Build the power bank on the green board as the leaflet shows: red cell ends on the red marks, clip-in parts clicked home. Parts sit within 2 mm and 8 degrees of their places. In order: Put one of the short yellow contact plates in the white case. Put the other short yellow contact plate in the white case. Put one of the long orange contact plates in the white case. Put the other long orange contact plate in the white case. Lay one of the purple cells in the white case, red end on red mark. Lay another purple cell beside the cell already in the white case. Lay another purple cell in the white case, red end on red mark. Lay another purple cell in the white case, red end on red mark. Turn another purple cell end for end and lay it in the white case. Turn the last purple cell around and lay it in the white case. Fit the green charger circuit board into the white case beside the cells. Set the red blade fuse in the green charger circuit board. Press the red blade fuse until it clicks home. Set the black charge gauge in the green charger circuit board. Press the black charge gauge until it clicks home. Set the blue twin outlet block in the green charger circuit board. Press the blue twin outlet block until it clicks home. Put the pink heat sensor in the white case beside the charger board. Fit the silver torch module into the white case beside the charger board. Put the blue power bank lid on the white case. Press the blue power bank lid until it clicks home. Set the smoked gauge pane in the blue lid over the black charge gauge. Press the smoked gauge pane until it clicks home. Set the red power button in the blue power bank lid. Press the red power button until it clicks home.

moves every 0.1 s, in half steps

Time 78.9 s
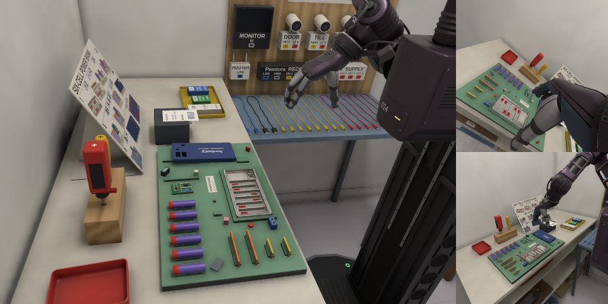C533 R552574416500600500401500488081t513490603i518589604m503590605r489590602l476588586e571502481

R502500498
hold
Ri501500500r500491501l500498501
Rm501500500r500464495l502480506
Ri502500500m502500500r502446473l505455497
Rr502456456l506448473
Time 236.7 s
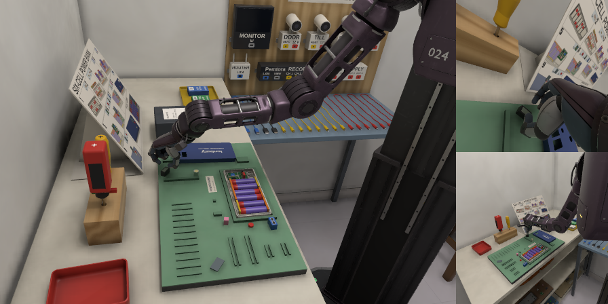C533 R467638441500600500409500541012t514522591i514557592m505536562r492534555l483533550e554585450

R502514502
R502518502502500500500
R500514500t501504500i501495500
R502510500
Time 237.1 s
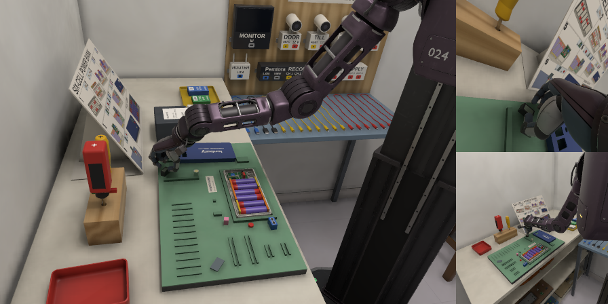C533 R467641442500600501409500541009t515524591i515554592m505536562r492534555l483533550e554585449

Rt500504500i500495500
Ri500495500
Rt500502500i501495500
Rt500502500i501495500
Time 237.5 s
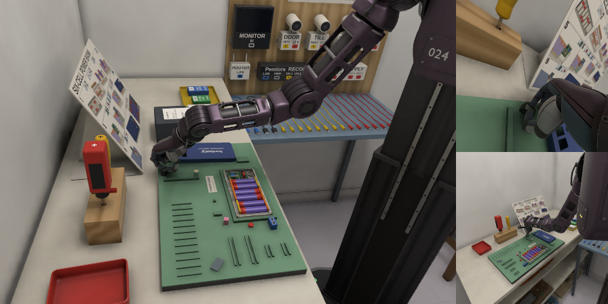C533 R467642442500600501409500541004t515527591i515550592m505536562r492534555l483533550e554585449

Rt500498499i500499499
Rt500501498i500497498m500500499r500500499l500500499
Rt500503498i500496498m500500497r500500497l500500498
Ri501496498
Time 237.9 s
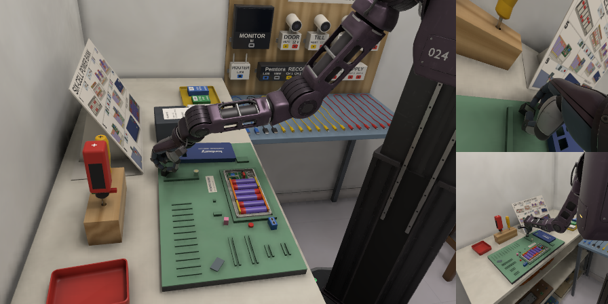C533 R467642442500600501409500541004t514526590i515548592m506536561r492534554l482533549e554585449

Rt501505499m500500497l500500498
R502492498i501495498m500500497r500500498l500500498
R502482498r500500498
R500470500t500505498m500500497r500500498l500500498
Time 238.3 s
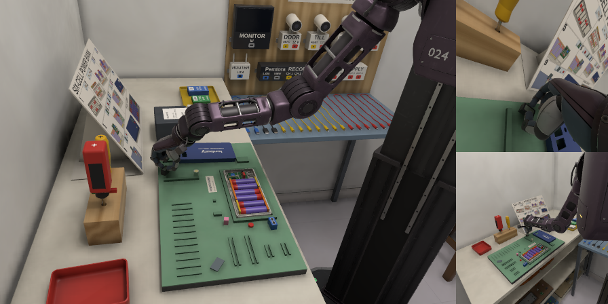C533 R467640442500600500409500541004t515526591i516548592m506536557r492534551l482533547e554585449

R502462500500498500500
R508464499500492500500m500500498r500501498l500501498
R516474496500482500500
R530482497500464500500
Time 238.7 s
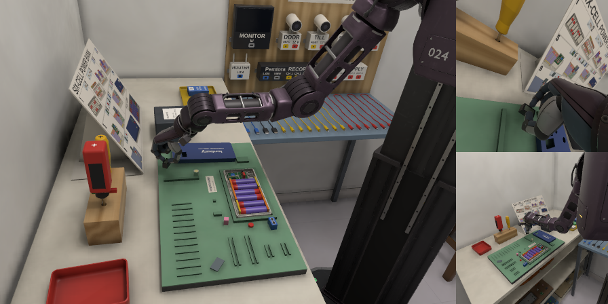C533 R468634442500600500407500537004t514526591i516548592m506536555r492535549l482534544e556585452

R544486496500444500500e537502577
R560488494500426500500m500501499r499501499
R570490493500412498500
R574494493498406498500
